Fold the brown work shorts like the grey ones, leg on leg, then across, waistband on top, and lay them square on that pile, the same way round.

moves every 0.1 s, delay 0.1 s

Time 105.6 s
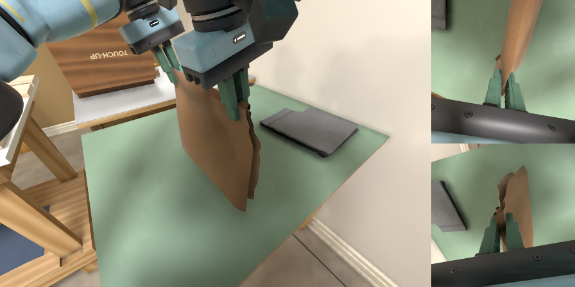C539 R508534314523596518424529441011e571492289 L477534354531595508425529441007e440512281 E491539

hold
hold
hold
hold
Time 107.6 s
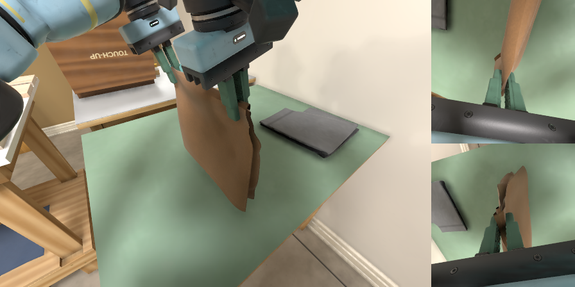C539 R508534314523596518424529441011e571492289 L477534354531595508425529441007e441512281 E491539

hold
R500499501500497499500 L496499499500497500500
R500499503501494499500 L491499497500494499500
R499499504501492499500 L488499495501492498500
R499499504500491498500 L488499494501491498500
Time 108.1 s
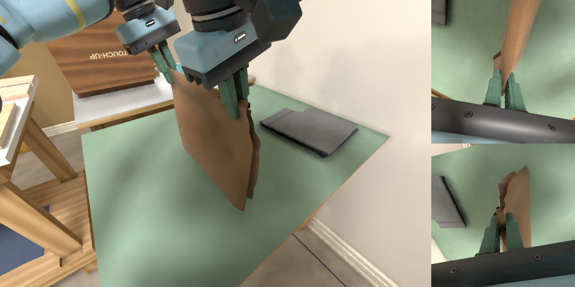C539 R508533315523595520428530437011e571492289 L474534353530595510429530437007e435512281 E491539

R500499505501491498495 L487498494501491498500
R500499506501490499495 L487498493501490498500
R499499507501490498495 L486499492501489498500
R499499508501489498500 L485499492501488498500
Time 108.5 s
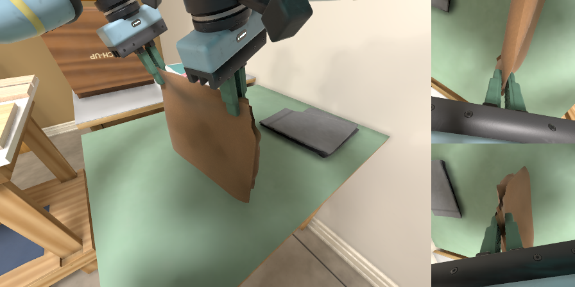C539 R508533317522595524438532429009e571493290 L470533351531594516437533429007e420513279 E491539

R498499508501488498500 L486499492502488498500
R499498509502488498500 L486498492502488498500e474497488
R498498510502488498500 L486498491501487498500
R498498511502487498500 L486497490502486498500
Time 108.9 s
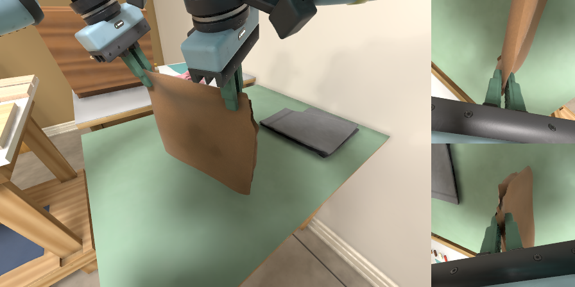C539 R507532321520593531454537419009e571494290 L463533346530592525454536419007e408513274 E491539

R497498512502486499500 L486498490502486498500
R497499512502486499500 L487498489502486498500
R497499514502486498500e503502501 L488498489503486498500
R496499515503486498500e503501500 L489498489503485499500
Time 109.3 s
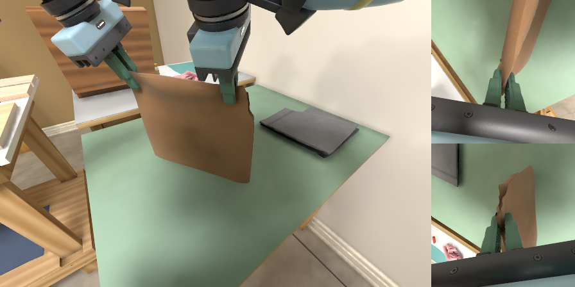C539 R505532326515592537473540412009e572496291 L457532342526591534473540412007e398512268 E491539

R496498515503485499500 L490498489502485499500
R496499515502485499500 L491498489502485499500
R496499516503485499500 L493498490503485499500
R495498517503485499500 L494498490503484499500
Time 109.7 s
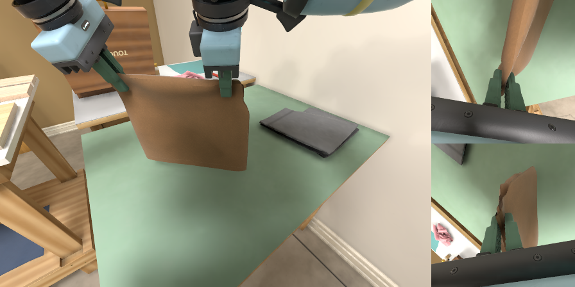C539 R504531332509590543492543410008e573497292 L453532338519589541491544410007e392511263 E491539

R495498517503485500500 L495498490503484499500
R495499518503485500500e505511506 L496497491503485499500
R494498518503485500500e503515509 L497498491503485500500e498500499
R493499518503485500500 L498498491503484500500
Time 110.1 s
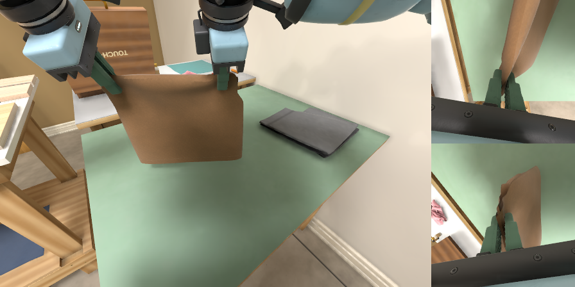C539 R501531340499588548513548413008e575500294 L451531333509587549513548413007e389509259 E491539

R492499517503485500500 L499499491503484500500
R492498516503485501500 L500498491503485500500e504498502
R492498516503486501500 L501497492503486500500e506500505
R491499516503486501500 L501498493502485501500e508499506
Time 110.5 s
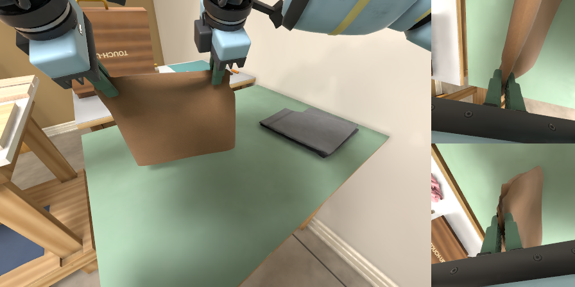C539 R497530349485585550534552421008e576506297 L450531329495584554534552422007e390508260 E491539

R490499515503486501500 L502498493502485501500e510493504
R490498515503486501500 L503498493503486501500
R490498514503486501500 L503498493503487501500
R490499513503487501500 L503499494502487501500
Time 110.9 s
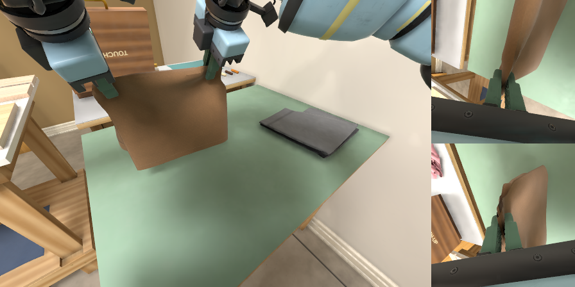C539 R493530356474583549549555432008e575509299 L451530326482582555549556433007e394506262 E491539

R489499512503488501500 L504499496502488501500
R490499511502488502500 L504498496502488501500
R491498510502489502500 L504498496502489501500
R491498509502490501500 L505499496502489501500
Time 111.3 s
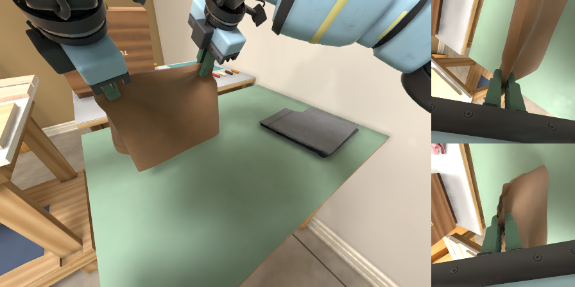C539 R488529361463581546559558444008e573512300 L453530324471580553559558445007e399503264 E491539

R491499508502490501500 L505499497502490501500e514491502
R491499508502491502500 L504498498502491501500e513488499
R492499507501492501500 L504498498501492501500
R493499506501493501500 L503499498501493501500
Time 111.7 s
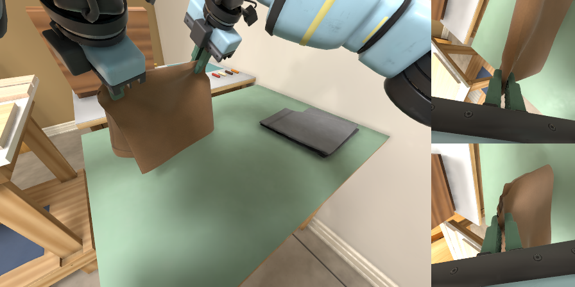C539 R485529364456579542564561453008e569515302 L455529323463578550565561454007e405499264 E491539

R496499503501496501500 L502499499501496501500
hold
hold
hold
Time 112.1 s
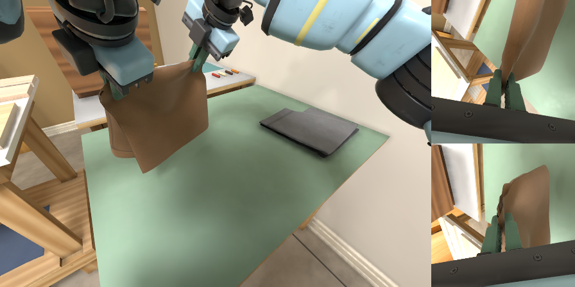C539 R483529366452578540567562458008e567516302 L456529323459577548567562458007e408498265 E491539

hold
R500500500
L500500500
hold
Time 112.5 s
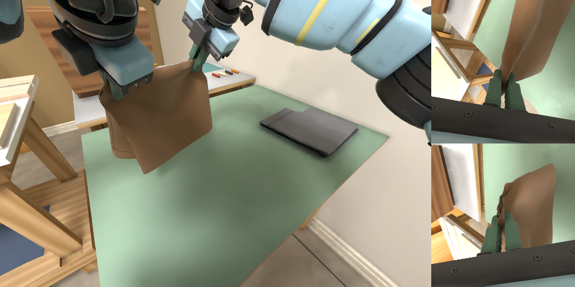C539 R483529366452578540567562458008e567516302 L456529323459577548567562458007e408498265 E491539

hold
hold
hold
hold
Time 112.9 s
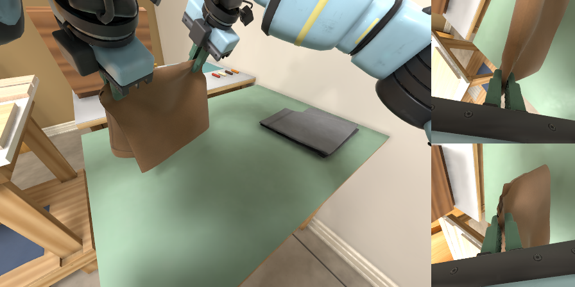C539 R483529366452578540567562458008e567516302 L456529323459577548567562458007e408498265 E491539

hold
hold
hold
B500499500
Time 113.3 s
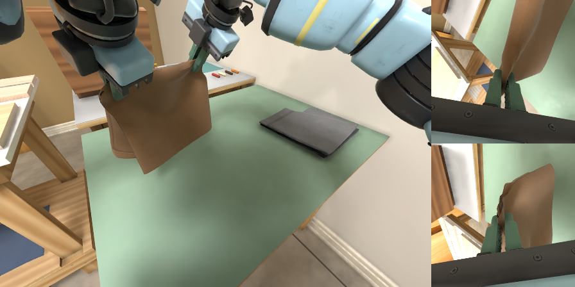C539 R483529366452578540567562458008e567516302 L456529323459577548567562458007e408498265 E491539

B499494498
B498487495
R503499500501499500500 B496479492
B495473490
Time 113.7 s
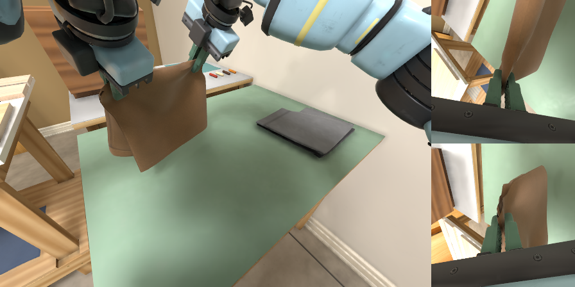C539 R483529366453579540567561458008e566516302 L456529323459577548567561458007e407498265 E491539

B495470489
R500500500500500500500 B495469489
B495470489
B495472489
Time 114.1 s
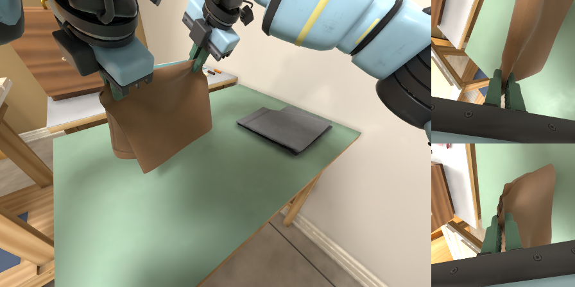C539 R483529366452578540567562459008e565516302 L456529323459577548567562458007e406498265 E491539

B496477491
B497484494
B498491497
B502497498
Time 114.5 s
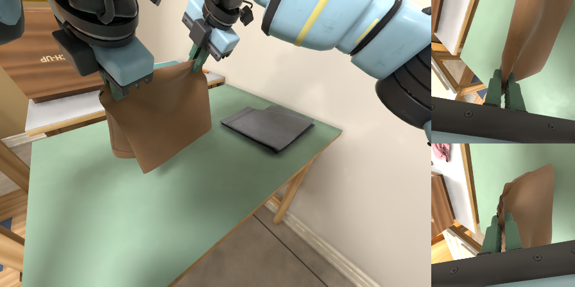C539 R483529366452578540567562459008e566516302 L456529323459577548567562458007e407498265 E491539

B510496495
B520490490
B531484485
B540479480
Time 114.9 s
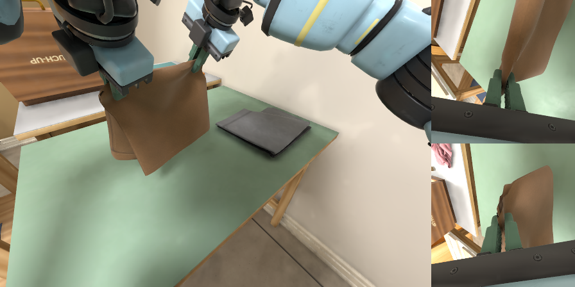C539 R483529366453578540567562459008e567516301 L456529323459577549567562458007e407498264 E491539

B547475476
B553472473
B555470472
B554470473
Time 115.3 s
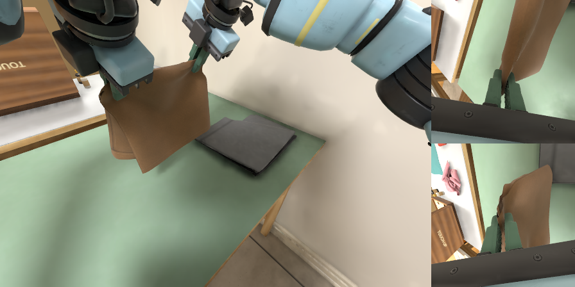C539 R483529366453578540567562459008e568516303 L456529323459577548567562458007e408498266 E491539

B552472474
B548475475
B541479479
B533483483
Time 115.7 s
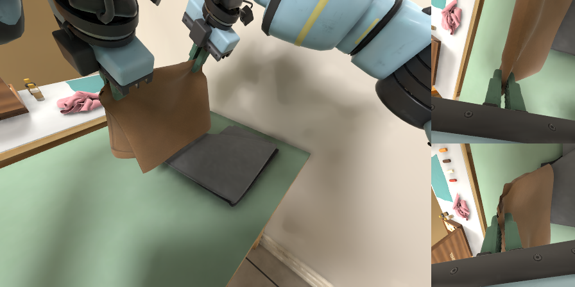C539 R483529366452578540567562459008e566516300 L456529323459577548567562458007e407498261 E491539

B523488488
B511494494
hold
hold
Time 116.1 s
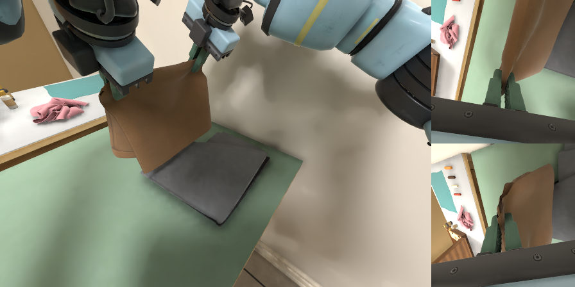C540 R483529366452578540567562459008e567516302 L456529323459577548567562458007e408498265 E491539

hold
hold
hold
hold
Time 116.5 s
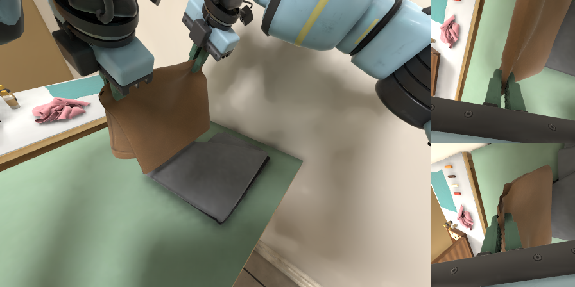C539 R483529366452578540567562459008e567516302 L456529323459577548567562459007e408498265 E491539

hold
hold
hold
hold
hold
